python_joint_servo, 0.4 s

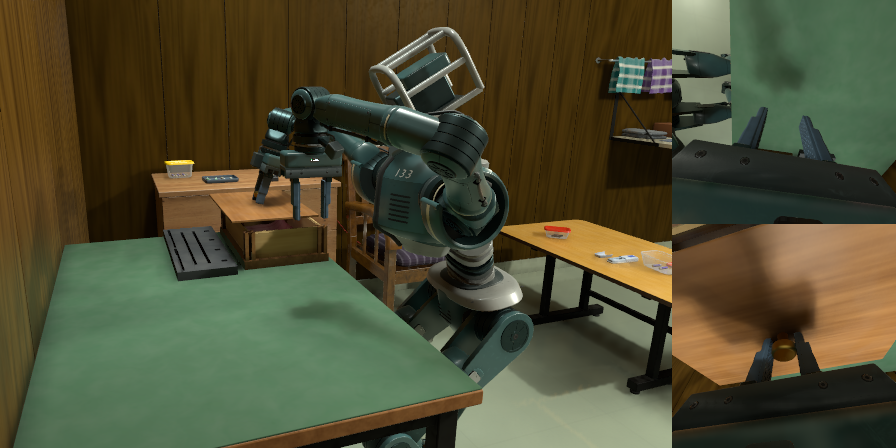R joints 144 57 -122 125 -75 78 59, 399 -228 138, 31 1 -95, -4 100 0, 29. L joints 134 44 -104 107 -56 98 -29, 380 181 195, 0 0 -100, 100 0 0, 46. Torso joints 218. Base. Camera 684 1186 458, -32 -91 -26, -94 33 2
right.servo_j([2.510, 0.996, -2.124, 2.178, -1.302, 1.370, 1.027])
right.gripper.move(0.029)
left.servo_j([2.333, 0.775, -1.815, 1.874, -0.973, 1.706, -0.502])
left.gripper.move(0.046)
torso.move(0.218)
base.move(0.000, 0.000, 0.000)

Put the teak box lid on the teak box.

right.servo_j([2.516, 1.049, -2.101, 2.273, -1.314, 1.393, 1.084])
right.gripper.move(0.000)
left.servo_j([2.332, 0.777, -1.816, 1.876, -0.975, 1.704, -0.501])
